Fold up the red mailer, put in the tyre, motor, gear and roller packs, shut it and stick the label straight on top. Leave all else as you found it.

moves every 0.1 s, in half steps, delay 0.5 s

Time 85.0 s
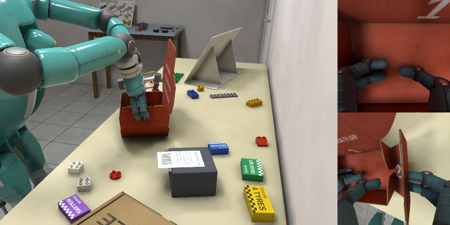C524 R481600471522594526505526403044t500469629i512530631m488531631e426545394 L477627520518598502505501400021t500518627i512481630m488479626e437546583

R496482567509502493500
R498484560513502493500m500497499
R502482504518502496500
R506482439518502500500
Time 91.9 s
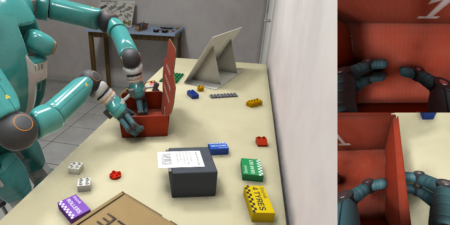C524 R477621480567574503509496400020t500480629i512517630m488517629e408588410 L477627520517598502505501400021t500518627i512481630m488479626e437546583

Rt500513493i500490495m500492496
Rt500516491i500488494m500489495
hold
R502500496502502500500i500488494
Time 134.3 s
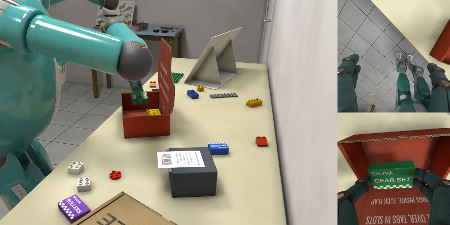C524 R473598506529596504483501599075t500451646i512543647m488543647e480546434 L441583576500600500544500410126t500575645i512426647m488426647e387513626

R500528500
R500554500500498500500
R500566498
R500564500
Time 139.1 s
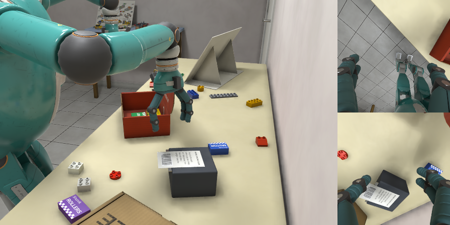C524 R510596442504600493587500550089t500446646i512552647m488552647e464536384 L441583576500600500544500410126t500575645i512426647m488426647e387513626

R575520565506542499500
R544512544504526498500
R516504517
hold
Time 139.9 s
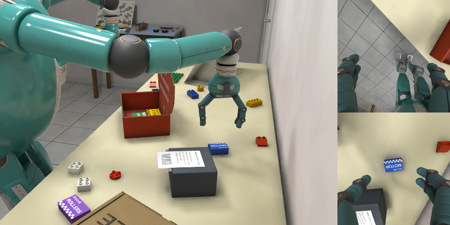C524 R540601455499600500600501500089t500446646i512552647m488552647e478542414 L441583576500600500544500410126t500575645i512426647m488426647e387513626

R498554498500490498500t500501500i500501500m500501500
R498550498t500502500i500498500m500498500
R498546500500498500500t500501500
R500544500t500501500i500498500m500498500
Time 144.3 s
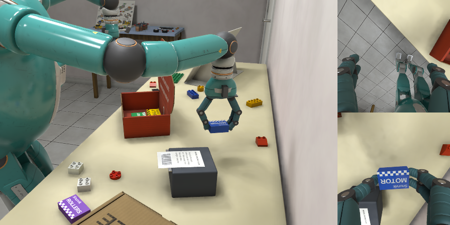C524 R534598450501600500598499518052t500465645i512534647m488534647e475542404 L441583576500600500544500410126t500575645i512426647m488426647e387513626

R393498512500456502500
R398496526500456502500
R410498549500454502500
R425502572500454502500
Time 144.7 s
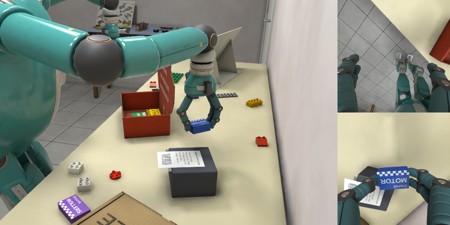C524 R516595439501600500588499548052t500465645i512534647m488534647e464537385 L441583576501600500544500410126t500575645i512426647m488426647e387513626

R448506589500456500500
R465506600500456500500
R472506605500458502500
R472506605500458502500
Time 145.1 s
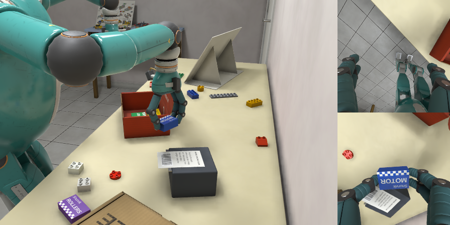C524 R494594445501600500567500575052t500465645i512534647m488534647e459535378 L441583576500600500544500410126t500575645i512426647m488426647e387513626

R472506603500460500500
R472506605500460500500e538514599
R474506605500458500500
R474506605502458500500
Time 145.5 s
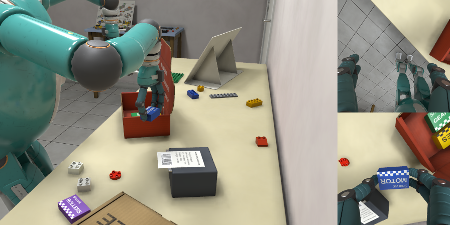C524 R485595465500600500539500592052t500465645i512534647m488534647e469542393 L441583576500600500544500410126t500575645i512426647m488426647e387513626

R472506605502458500500
R473506597502462500500
R484504560500476500500
R496502520
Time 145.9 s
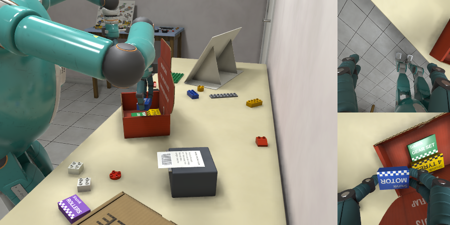C524 R479597488500600499509501600052t500465645i512534647m488534647e477546414 L441583576500600500544500410126t500575645i512426647m488426647e387513626

R500500500
R500500498502500500500
R500504500
R502530502
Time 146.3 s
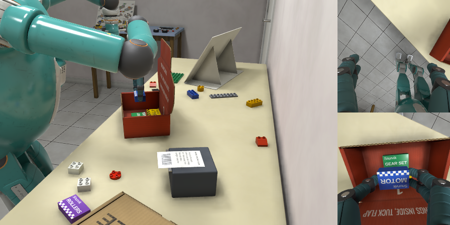C524 R474598507500600499482501598052t500465645i512534647m488534647e479548433 L441583576500600500544500410126t500575645i512426647m488426647e387513626

R502558502500502500500
R502572500
R500570500
R500552500
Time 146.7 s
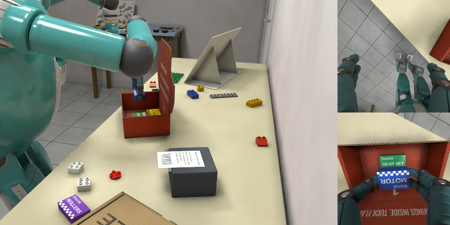C524 R474599507500600500482500598052t500465645i512534647m488534647e479548433 L441583576500600500544500410126t500575645i512426647m488426647e387513626

R500532500
hold
R500504500
hold
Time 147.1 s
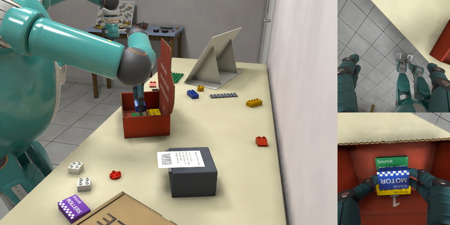C524 R474614507500600500483500599052t500465645i512534647m488534647e477555433 L441583576500600500544500410126t500575645i512426647m488426647e387513626

hold
Rt500507499i500494499m500494499
Rt500502500i500498500m500498500
Rt500499500i500501500m500501500
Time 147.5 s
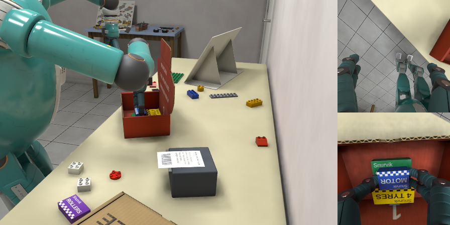C524 R474616507500600500483500599055t500463646i512535647m488535647e476557433 L441583576500600500544500410126t500575645i512426647m488426647e387513626

Rt500498500i500502500m500502500
Rt500497500i500503500m500503500
Rt500496500i500504500m500504500
Rt500488500i500512500m500512500
Rt500486500i500515500m500514500
Ri500512500
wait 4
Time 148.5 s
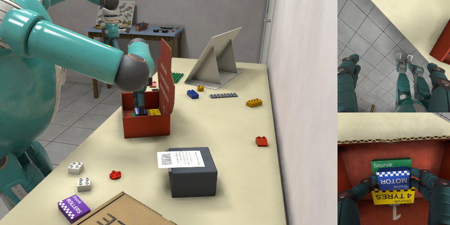C524 R474616507500600500483500599069t500456646i512542647m488542647e476557433 L441583576500600500544500410126t500575645i512426647m488426647e387513626

hold
R500494500
R498466500
R500436500
R500420500
R501424494
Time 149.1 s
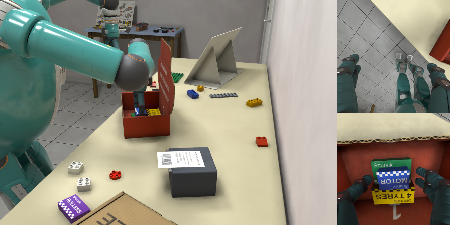C524 R475616507500600500483500599086t500448646i512551647m488551647e476557433 L441583576500600500544500410126t500575645i512426647m488426647e387513626

R508450459500504498500
R516476420500506496500
R520488400499506494500
R520490398499506494500
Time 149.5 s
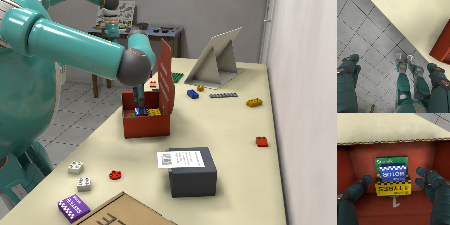C524 R474603507500600501483500599086t500448646i512551647m488551647e478552433 L441583576500600500544500410126t500575645i512426647m488426647e387513626

R519492402500508496500
R519492402502508496500e470470398
R519492402499506494500
R516490400499506494500
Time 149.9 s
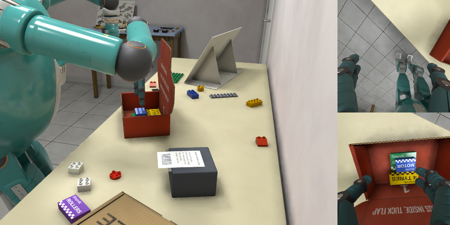C524 R477597493503600500486500599086t500448646i512551647m488551647e478547419 L441583576500600500544500410126t500575645i512426647m488426647e387513626

R512494398500506496500
R506496399500506496500
R500500400499506494500
R494502398499508494500
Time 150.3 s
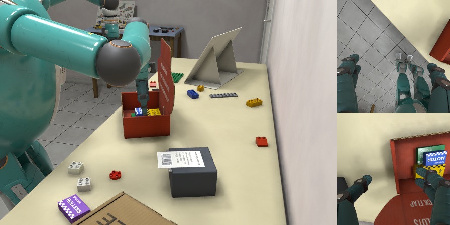C524 R481595472507600501492500600086t500448646i512551647m488551647e472541397 L441583576500600500544500410126t500575645i512426647m488426647e387513626

R492502398499508494500
R492502398499506494500
R490504398499506494500
R490504398499508494500
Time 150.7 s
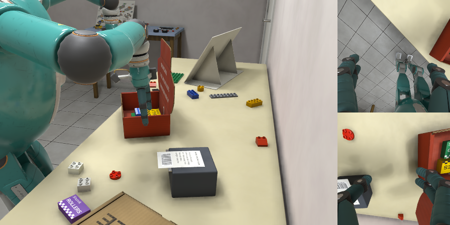C524 R483594450511599500496500600086t500448646i512551647m488551647e458532377 L441583576500600500544500410126t500575645i512426647m488426647e387513626

R490502398500508496500
R490502398500506496500
R490504398499506494500
R491504406499506494500
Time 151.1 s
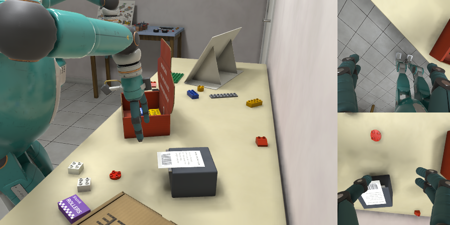C524 R481595428516599500501500600086t500448646i512551647m488551647e440516364 L441583576500600500544500410126t500575645i512426647m488426647e387513626

R494500440
hold
hold
hold
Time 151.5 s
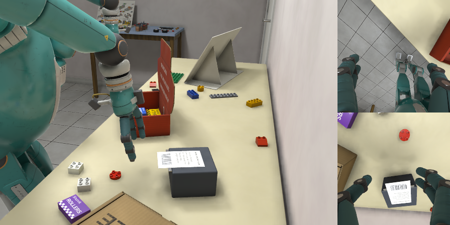C524 R478596406520598499506500600086t500448646i512551647m488551647e424496363 L441583576500600500544500410126t500575645i512426647m488426647e387513626

hold
hold
R500502502
hold
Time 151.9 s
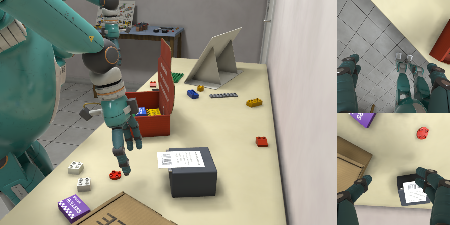C524 R478596398521598498508500600086t500448646i512551647m488551647e420490365 L441583576500600500544500410126t500575645i512426647m488426647e387513626

hold
hold
B496502495
B485507482
B471514466
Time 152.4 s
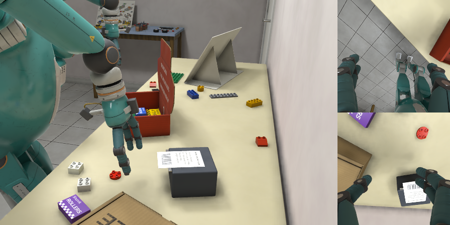C524 R478596398521598498508500600086t500448646i512551647m488551647e420491365 L441583576500600500544500410126t500575645i512426647m488426647e387513626

B460519454
B458520452
B465517459
B479510475
hold
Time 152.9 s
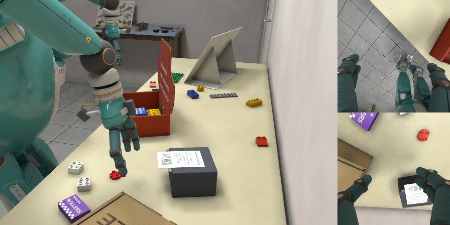C524 R468597394520598497513500599086t500448646i512551647m488551647e407491364 L440583573500600500540500408126t500575645i512426647m488426647e387513626

hold
hold
hold
hold
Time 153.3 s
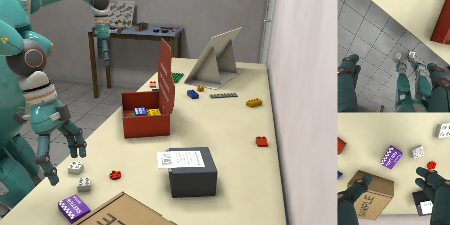C524 R438595388521598495524500597086t500448646i512551647m488551647e376491364 L432583569501600500529500404126t500575645i512426647m488426647e387513627

hold
hold
hold
hold
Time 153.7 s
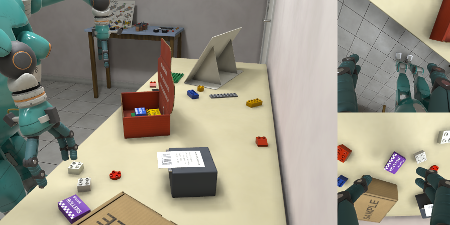C524 R439596387520598495525500597086t500448646i512551647m488551647e376491364 L433583568500600500529500404126t500575645i512426647m488426647e388513627

hold
R508520497500464498500
R518542494500428498500
R522552494500416498500
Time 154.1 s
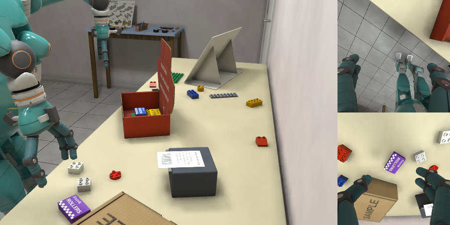C524 R439596387520598495525500597086t500448646i512551647m488551647e376491364 L433583568500600500529500404126t500575645i512426647m488426647e388513627

R522548494502416496500
R520548494502416496500
R520546494500418496500
R514546497498444498500
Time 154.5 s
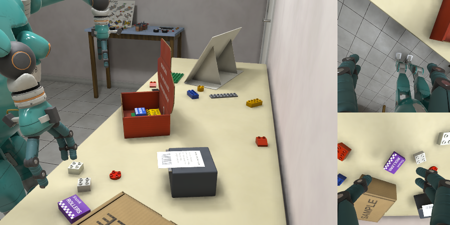C524 R440600387522598500499500600086t500448646i512551647m488551647e378493363 L433583569500600500529500404126t500575645i512426647m488426647e387513627

R506546497498476498500
R500546498
R498544500500500500500
R500530500
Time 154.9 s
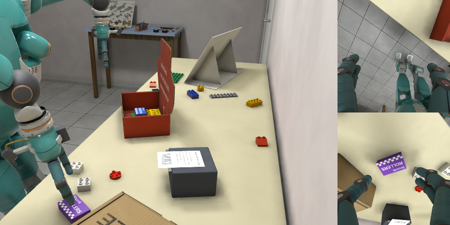C524 R445611386519597515442499581086t500448646i512551647m488551647e382503359 L433583568500600500529500404126t500575645i512426647m488426647e387513627

hold
R500502500
Ri500499500
Rt500504500i500497500m500498500
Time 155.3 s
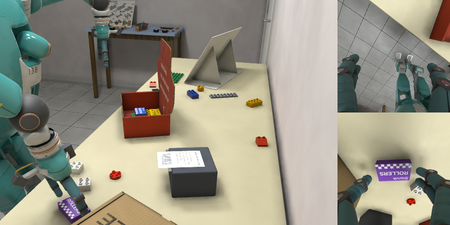C524 R445620386518597516433500574086t500448646i512551647m488551647e386511358 L433583568500600500529500404126t500575645i512426647m488426647e387513627

Rt500506500i500495500m500496500
Rt500505500i500494500
Rm500496500
Ri500494501m500496500
Rt500501500i500494501m500495500
Rt500497500m500495500
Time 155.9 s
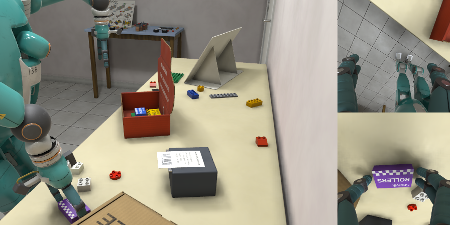C524 R445622386517597516433499575084t500449646i512551646m488550647e386512357 L433583568500600500529500404126t500575645i512426647m488426647e387513627

Rm500495500
Rm500495500
Rt500498500i500495500m500495500
Rm500495500
Ri500499500m500495500
Rm500495500
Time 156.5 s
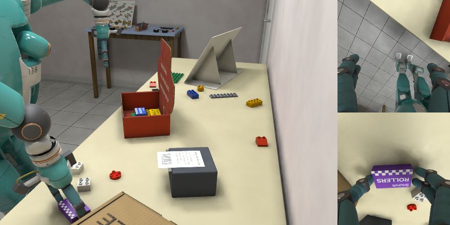C524 R445622386517597517433499575077t500451646i512549646m488541647e386512357 L433583568500600500529500404126t500575645i512426647m488426647e387513627

Rm500495500
Rt500505500i500496501m500499500
Rt500510500i500493500m500497499
Rt500513500i500491501m500495499
